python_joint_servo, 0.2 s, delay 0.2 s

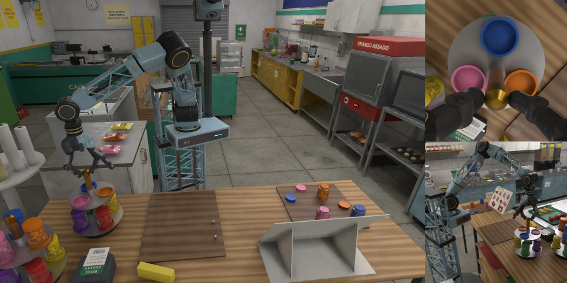R joints 22 39 -61 103 38 62 162, 325 -581 312, 0 0 -100, -19 98 0, 26, tips 0 -26 176, 30 99 175, 0 23 178, -30 99 175. Torso joints 649. Base. Camera 1375 -521 899, -79 42 -45, 47 88 0
arm.servo_j([0.383, 0.677, -1.066, 1.796, 0.666, 1.082, 2.828])
arm.gripper.move(0.026)
arm.move_thumb(0.000, -0.026, 0.176)
arm.move_index(0.030, 0.099, 0.175)
arm.move_middle(0.000, 0.023, 0.178)
arm.move_ring(-0.030, 0.099, 0.175)
torso.move(0.649)
base.move(0.000, 0.000, 0.000)

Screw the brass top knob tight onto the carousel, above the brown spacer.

arm.servo_j([0.473, 0.594, -0.908, 1.799, 0.539, 1.018, 2.236])
arm.gripper.move(0.034)
arm.move_thumb(0.000, -0.030, 0.176)
arm.move_index(0.030, 0.105, 0.171)
arm.move_middle(0.000, 0.027, 0.178)
arm.move_ring(-0.030, 0.105, 0.171)
